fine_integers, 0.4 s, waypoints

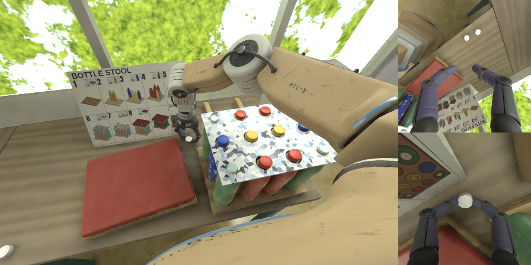R 486 -187 816, 0 0 -100, -74 -67 0, 24, tips 0 -19 145, 0 21 146. L 334 398 1126, 14 4 -99, 72 68 13, 30, tips 0 23 146, 0 -23 147. Base. Head -27 51. Camera 88 -33 1390, 55 -29 -78, -46 -89 0
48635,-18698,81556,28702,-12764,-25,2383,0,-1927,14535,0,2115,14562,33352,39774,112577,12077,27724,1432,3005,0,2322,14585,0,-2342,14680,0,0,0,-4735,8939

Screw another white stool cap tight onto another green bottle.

48658,-18723,85413,28702,-12764,-22,939,0,-109,13780,0,-594,13413,33357,39771,112576,12075,27723,1430,2994,0,2400,14666,0,-2370,14713,1,-4,-3,-4726,8940
